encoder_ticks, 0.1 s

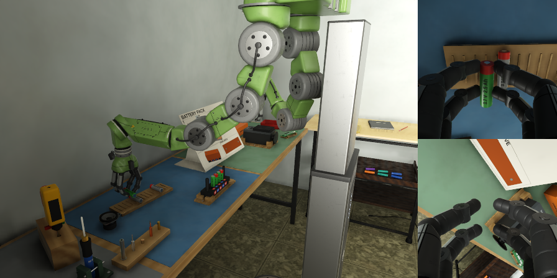R joints 41 -24 43 111 55 -141 54, 358 -433 216, 26 -22 -94, 72 -61 34, 14, tips 18 -15 147, 18 15 146, -18 15 147, -18 -15 146. L joints 10 15 26 55 41 -115 108, 571 274 65, 3 -4 -100, -18 -98 3, 11, tips 18 13 145, 18 -14 146, -18 -14 146, -18 12 144. Torso joints 786. Base. Camera -221 1023 599, 48 -82 -30, -87 -50 -2
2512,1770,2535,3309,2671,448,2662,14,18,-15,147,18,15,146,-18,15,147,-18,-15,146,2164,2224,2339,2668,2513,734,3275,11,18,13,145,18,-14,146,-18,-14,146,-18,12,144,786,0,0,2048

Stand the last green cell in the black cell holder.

2512,1770,2534,3310,2671,449,2662,15,18,-15,146,18,16,147,-18,15,146,-18,-15,146,2190,2103,2419,2784,2647,692,3204,0,19,-19,125,18,31,112,-18,31,112,-18,-30,114,786,0,0,2048
